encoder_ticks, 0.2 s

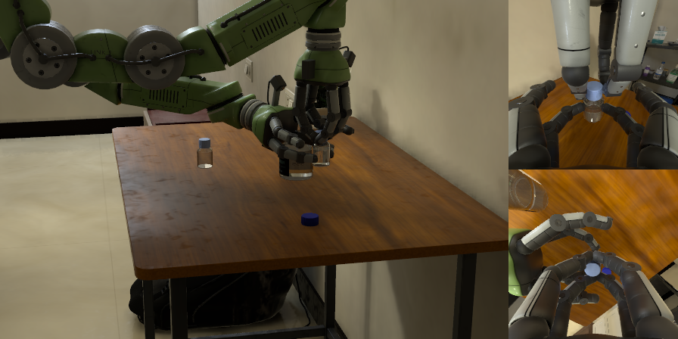R joints 0 24 50 43 108 161 158, 609 -199 131, -1 0 -100, 65 -76 0, 0, tips 19 -5 146, 18 4 146, -18 8 148, -18 0 144. L joints -26 -10 71 23 90 -35 13, 610 -200 110, 55 -82 -17, -83 -56 0, 114, tips 18 66 147, 18 -64 147, -18 -21 145, -18 22 144. Torso joints 605. Camera 215 -1587 481, 19 94 -28, 98 -20 -1
2050,2321,2622,2535,3282,3881,3842,0,19,-5,146,18,4,146,-18,8,148,-18,0,144,1752,1936,2852,2306,3076,1651,2196,114,18,66,147,18,-64,147,-18,-21,145,-18,22,144,605

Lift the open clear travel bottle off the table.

2049,2315,2643,2511,3305,3855,3735,19,19,-24,147,18,23,147,-18,23,147,-18,-23,147,1751,1936,2853,2306,3076,1652,2196,115,18,67,147,18,-64,147,-18,-6,139,-18,6,139,605
